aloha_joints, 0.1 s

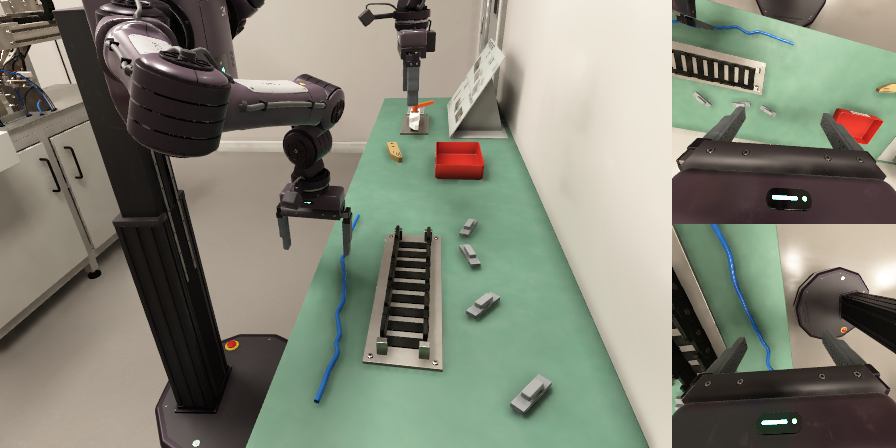R joints 78 61 -101 129 -76 -16 76, 321 -210 67, -2 3 -100, -99 17 2, 110. L joints 123 4 -113 78 -78 36 161, 512 -4 303, 0 0 -100, 0 100 0, 110. Torso joints 811. Base. Camera 434 -933 524, -9 87 -49, 100 6 -6
[2.148, 0.077, -1.964, 1.363, -1.365, 0.629, 2.808, 1.00, 1.370, 1.067, -1.757, 2.251, -1.327, -0.281, 1.323, 1.00, 0.811, 0.000, 0.000, 0.000]

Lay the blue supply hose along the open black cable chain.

[2.149, 0.076, -1.964, 1.362, -1.366, 0.631, 2.806, 1.00, 1.408, 1.039, -1.800, 2.262, -1.328, -0.300, 1.312, 1.00, 0.810, 0.000, 0.000, 0.000]
